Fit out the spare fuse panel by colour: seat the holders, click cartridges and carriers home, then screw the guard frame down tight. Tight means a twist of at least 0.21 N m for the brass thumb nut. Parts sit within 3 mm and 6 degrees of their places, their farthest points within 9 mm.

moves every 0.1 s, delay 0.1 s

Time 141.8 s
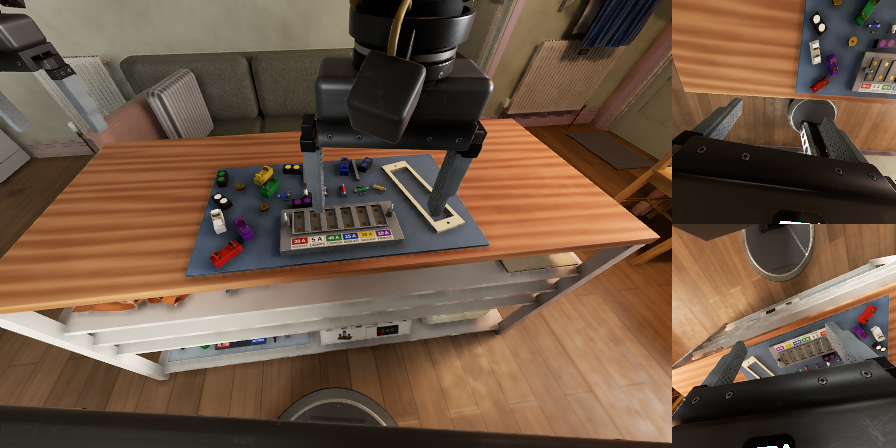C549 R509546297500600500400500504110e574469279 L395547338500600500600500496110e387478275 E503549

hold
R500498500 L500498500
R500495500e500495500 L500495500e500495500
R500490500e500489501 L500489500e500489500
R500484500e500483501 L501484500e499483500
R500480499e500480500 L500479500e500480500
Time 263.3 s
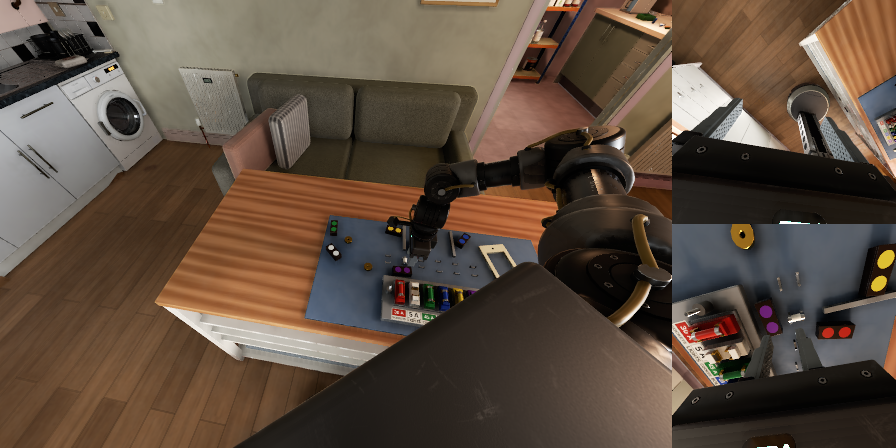C550 R557668359500600500517500599033e606566345 L355546269500600500587500548110e380478211 E471550

R497508509
R500505503
hold
hold
hold
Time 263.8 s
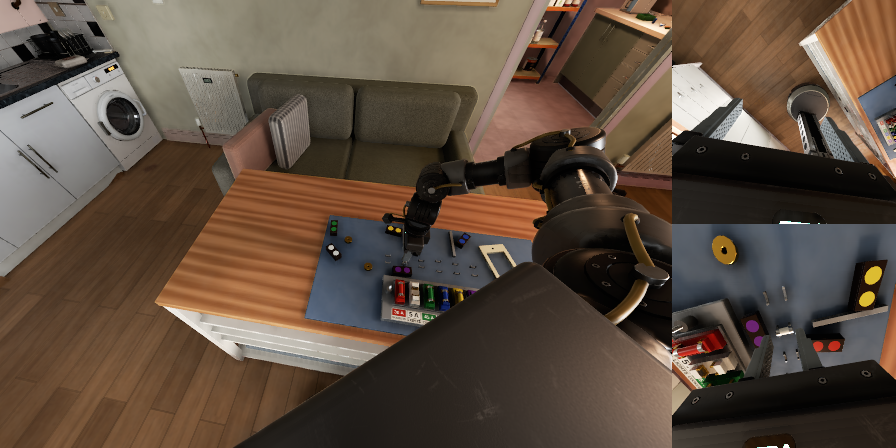C550 R556671362500600501517500599033e604568346 L355546269500600500587500548110e380478211 E471550

hold
R500507500
R500513500
R500517500
R500516500
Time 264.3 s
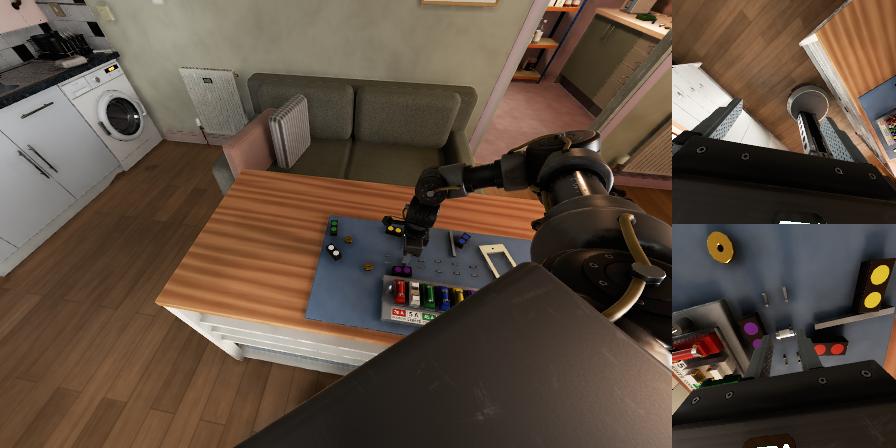C550 R556675362500600500517500599033e603570346 L355546269500600500587500548110e380478211 E471550

R500512500
R500508500
hold
hold
hold
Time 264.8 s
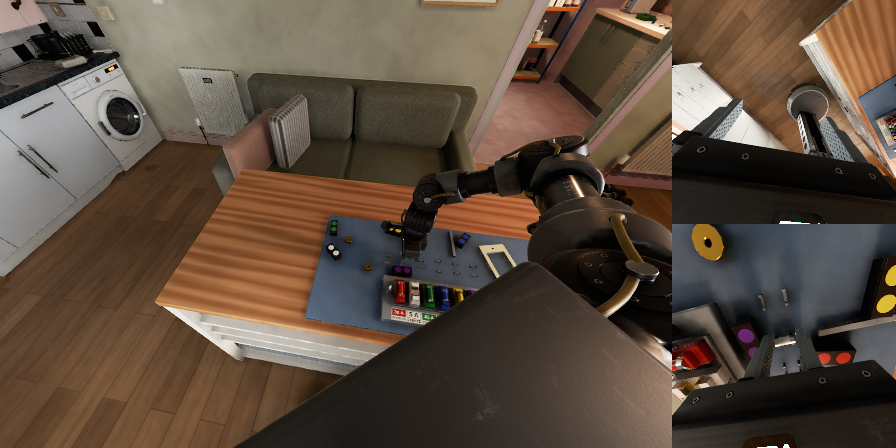C550 R556679362500600501517499599033e602572346 L355546269500600500587500548110e380478211 E471550

R500500500500500500467
hold
hold
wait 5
R500490499
R500480498
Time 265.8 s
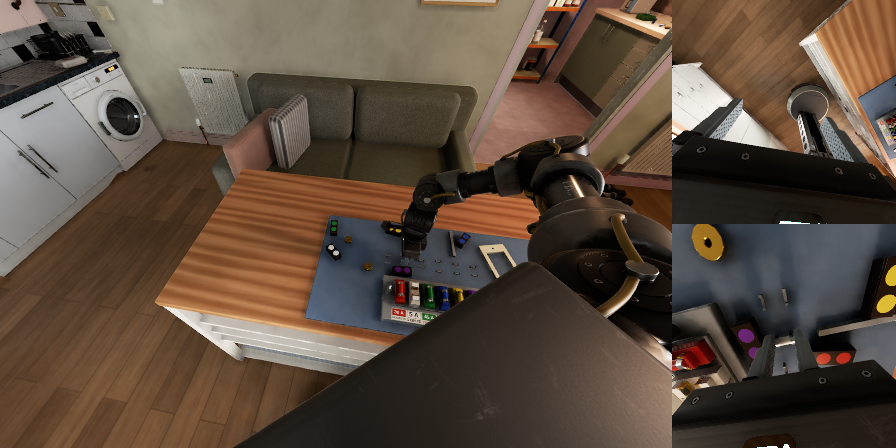C550 R556679362500600500517500599027e602571346 L355546269500600500587500548110e380478211 E471550

R500468491
R500463481
R500469467
R500479456499499500500
R500489451
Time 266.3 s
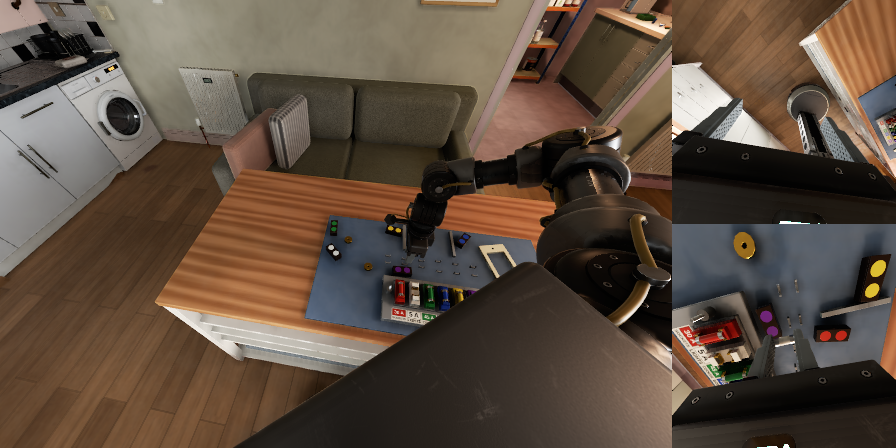C550 R556665355500600501517499599027e608565344 L355546269500600500587500548110e380478211 E471550

R500494451e502500497
R499499457
R499502467
R500505479
R500506489
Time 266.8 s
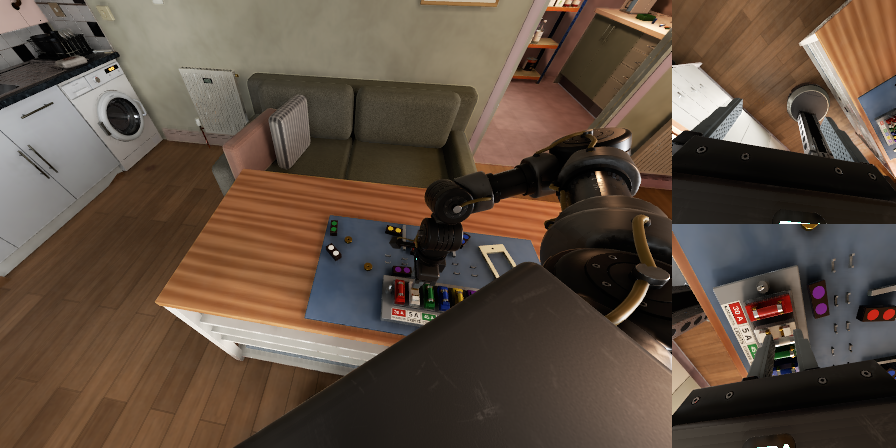C550 R556662333500600501516499599027e610566342 L355546269500600500587500548110e380478211 E471550

R500505496
hold
hold
hold
R500504500
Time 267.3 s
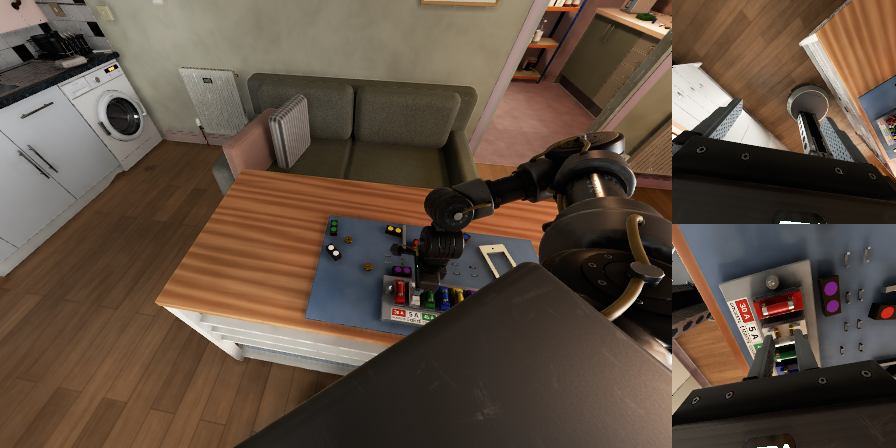C550 R556664330500600500516500599027e609568342 L355546269500600500587500548110e380478211 E471550

R500509500
R500510499
R500508500
R501507500
R500506500
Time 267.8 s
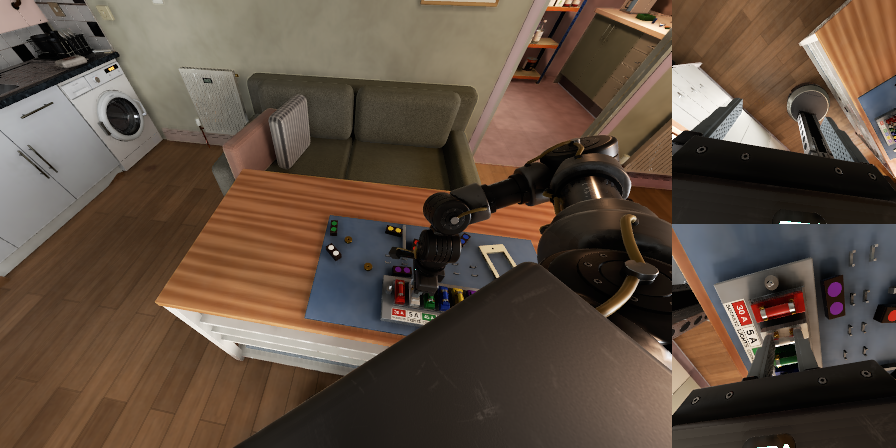C550 R556668330500600500516500599027e609569342 L355546269500600500587500548110e380478211 E471550

R500506500
R500508500
R500508500
R500508500
hold
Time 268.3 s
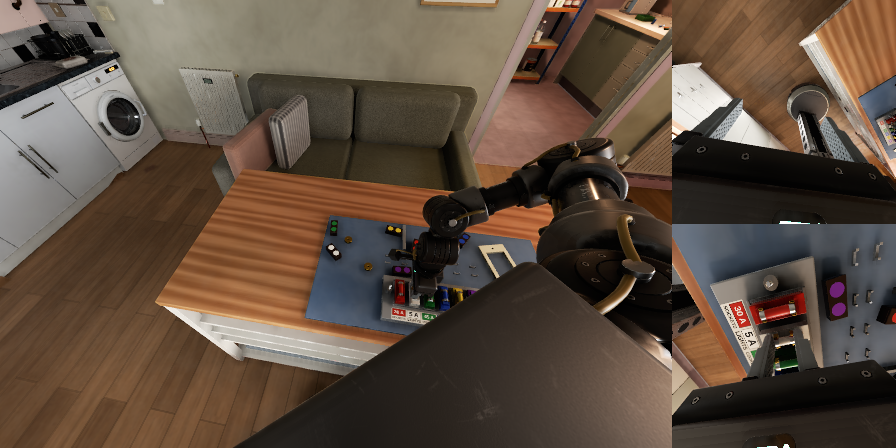C550 R556670330500600500516500599027e609571342 L355546269500600500587500548110e380478211 E471550

hold
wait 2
R500504500
R500501500500500500510
R500501500500500500507
hold
